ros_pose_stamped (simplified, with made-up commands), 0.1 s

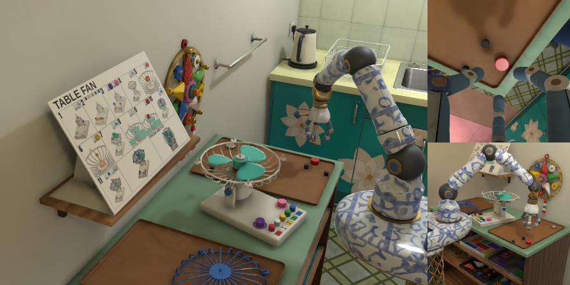R 398 -373 120, -1 0 -100, 0 -100 0, 48, tips 0 -32 147, 28 16 146, -28 16 147. Base. Camera 95 1341 1007, 35 -81 -47, -91 -41 2
pose: {position: {x: 0.3980, y: -0.3727, z: 0.1196}, orientation: {x: -1.000, y: -0.002, z: 0.006, w: 0.002}}
gripper: {position: 0.0478}
thumb: {thumb_x: 0.0000, thumb_y: -0.0317, thumb_z: 0.1467}
index: {index_x: 0.0278, index_y: 0.0158, index_z: 0.1464}
middle: {middle_x: -0.0277, middle_y: 0.0161, middle_z: 0.1466}
base: {forward: 0.0000, left: 0.0000, turn_left: 0.000}

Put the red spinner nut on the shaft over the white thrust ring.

pose: {position: {x: 0.3933, y: -0.3833, z: 0.0845}, orientation: {x: -1.000, y: -0.006, z: 0.002, w: -0.001}}
gripper: {position: 0.0474}
index: {index_x: 0.0280, index_y: 0.0161, index_z: 0.1467}
middle: {middle_x: -0.0278, middle_y: 0.0162, middle_z: 0.1471}
base: {forward: 0.0000, left: 0.0001, turn_left: 0.000}
